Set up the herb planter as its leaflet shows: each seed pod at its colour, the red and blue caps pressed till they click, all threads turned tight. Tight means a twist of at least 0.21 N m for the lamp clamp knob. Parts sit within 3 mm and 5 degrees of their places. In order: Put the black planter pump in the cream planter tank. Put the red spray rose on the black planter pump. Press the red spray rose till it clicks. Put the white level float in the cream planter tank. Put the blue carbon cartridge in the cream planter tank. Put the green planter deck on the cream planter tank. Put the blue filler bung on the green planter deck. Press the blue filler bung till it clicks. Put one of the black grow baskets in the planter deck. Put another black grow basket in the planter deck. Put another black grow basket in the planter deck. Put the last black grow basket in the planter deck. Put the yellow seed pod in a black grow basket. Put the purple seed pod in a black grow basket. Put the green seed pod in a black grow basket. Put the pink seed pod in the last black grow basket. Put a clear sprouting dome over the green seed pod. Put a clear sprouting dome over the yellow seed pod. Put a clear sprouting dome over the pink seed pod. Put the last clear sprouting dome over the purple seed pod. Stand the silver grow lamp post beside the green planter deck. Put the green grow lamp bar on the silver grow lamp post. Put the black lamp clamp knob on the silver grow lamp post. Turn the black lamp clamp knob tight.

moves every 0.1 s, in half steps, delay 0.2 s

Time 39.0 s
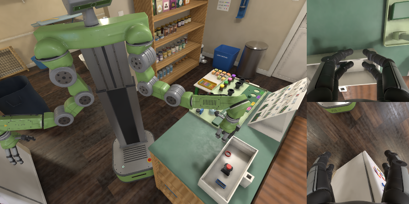C544 R292687359500600500511500401126t518426647i518574647m482574647r482426647e356652392 L583681368501600499582500557022t519519647i518481646m482482647r482519646e516635406

L508490611502496501500
L510488611500494502500
L512488612
L514490612502496501500
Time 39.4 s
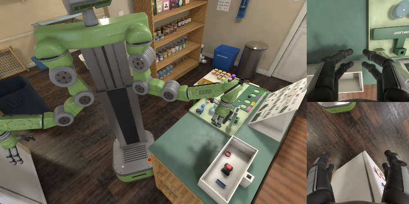C544 R292687359500600500511500401126t518426647i518574647m482574647r482426647e356652392 L584678394501600499580500560022t519519647i518481646m482482647r482519646e512634416

L514490612502496501500
L516488609502496500500
L519488608502496500500
L523488608502496500500
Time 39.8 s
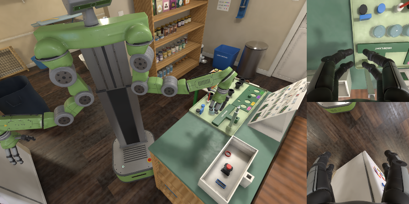C544 R292687359500600500511500401126t518426647i518574647m482574647r482426647e356652392 L587676415500600499578501562022t519519647i518481646m482482647r482519646e513632424

L523490608502496500500
L523492606502496500500
L522496604502496500500
L520512592502496500500
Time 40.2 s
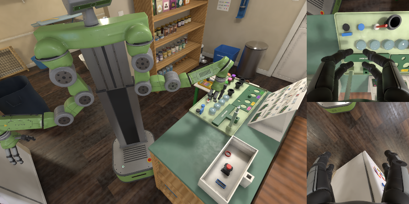C544 R292687359500600500511500401126t518426647i518574647m482574647r482426647e356652392 L592674439500600499576501565022t519519647i518481646m482482647r482519646e518629432

L516530576
L511538545502498500500
Re500502500 L504536516e499512506
L499522502
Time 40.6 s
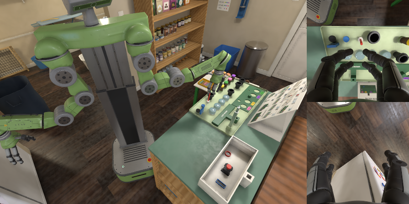C544 R292687359500600500511500401126t518426647i518574647m482574647r482426647e356652392 L596678457499600499575501566022t519519647i518481646m482482647r482519646e523630438

L498506499
hold
hold
hold
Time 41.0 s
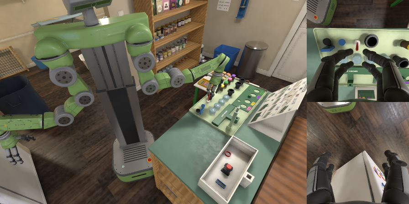C544 R292687359500600500511500401126t518426647i518574647m482574647r482426647e355652392 L596682458500600500575500567022t519519647i518481646m482482647r482519646e523631438

hold
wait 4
L500500498
hold
hold
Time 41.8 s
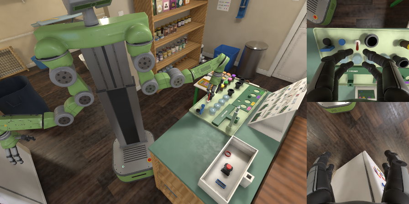C544 R292687359500600500511500401126t518426647i518574647m482574647r482426647e356652392 L596682458500600500575500567022t519519647i518481646m482482647r482519646e523631438

hold
L498506500
L496514499
L496522499
L498526499
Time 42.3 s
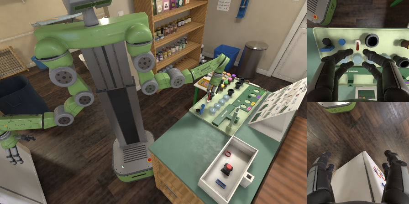C544 R292687359500600500511500401126t518426647i518574647m482574647r482426647e356652392 L596684457500600500575500567022t519519647i518481646m482482647r482519646e522632438

L500524500
L500520500
hold
L498502500
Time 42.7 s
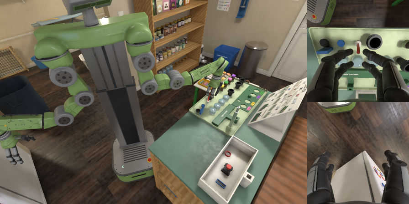C544 R292687359500600500511500401126t518426647i518574647m482574647r482426647e356652392 L596689457500600500575500567022t519519647i518481646m482482647r482519646e522634438

hold
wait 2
Lt500495500i500505500m500505500r500495500
hold
Lt500495500i500505500m500505500r500495500
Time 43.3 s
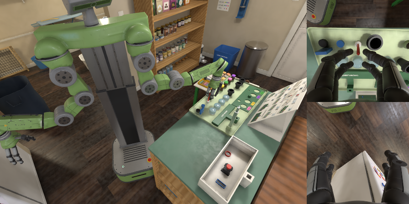C544 R292687359500600500511500401126t518426647i518574647m482574647r482426647e356652392 L596689457500600500575500567020t519518647i518482647m482482647r482518647e522635438

Lt500495500i500505500m500505500r500495500
Lt500495500i500505500m500505500r500495500
Lt500495500i500505500m500505500r500495500
Lt500495500i500505500m500506500r500495500
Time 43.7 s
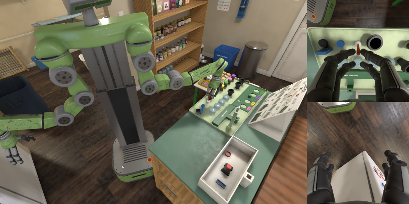C544 R292687359500600500511500401126t518426647i518574647m482574647r482426647e356652392 L596689457500600500575500567006t519510647i518488647m482489647r482511647e522635438

Lt500500499i500500499m500506500r500495500
Lt500498499i500503499m500502500r500497500
Lt500493497i500510496m500507496r500493497
Lt500487495i500517493m500514492r500486493
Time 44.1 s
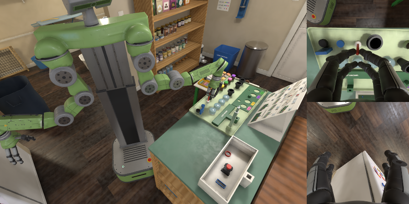C544 R292687359500600500511500401126t518426647i518574647m482574647r482426647e356652392 L596689457500600500575500567005t519510647i518488647m482493647r482507647e522635438

Lt500485493i500522489m500519489r500482489
hold
Lr500483491
Lm500517491
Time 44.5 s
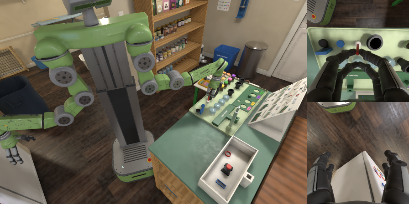C544 R292687359500600500511500401126t518426647i518574647m482574647r482426647e356652392 L596689457500600500575500567002t519508647i518490647m482495645r482506645e522635438

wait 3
L499476496
L499454488
L499442461
L498442433
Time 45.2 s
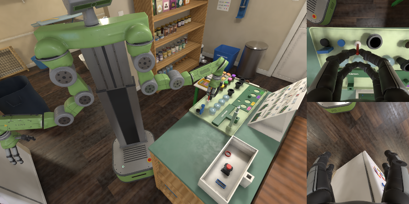C544 R292687359500600500511500401126t518426647i518574647m482574647r482426647e356652392 L596683455500600500575500567002t519508647i518490647m482495645r482506645e522633437

L497448410
L499458400
L498464396
L498468396
